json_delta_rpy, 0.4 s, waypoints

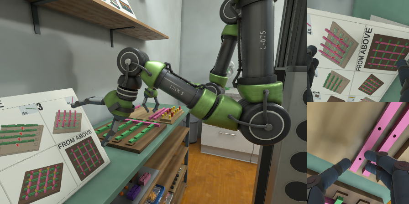R 537 -284 62, -1 -1 -100, -82 -57 2, 23, tips 0 -21 146, 12 19 147, -12 19 147. L 471 302 167, 81 17 -56, -55 -12 -83, 126, tips 0 75 145, 12 -74 147, -12 -74 147. Base. Camera 100 659 336, 40 -89 -21, -91 -41 0

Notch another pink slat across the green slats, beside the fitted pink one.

{"right": {"position": {"x": -7.4, "y": -90.7, "z": -3.2}, "rotation": {"roll": 0.5, "pitch": -0.7, "yaw": -30.8}, "thumb": {"thumb_x": 0.0, "thumb_y": 0.1, "thumb_z": 0.0}, "index": {"index_x": 0.0, "index_y": 0.1, "index_z": 0.0}, "middle": {"middle_x": 0.0, "middle_y": 0.1, "middle_z": -0.1}}, "base": {"forward": 0.0, "left": -0.2, "turn_left": 0.0}}
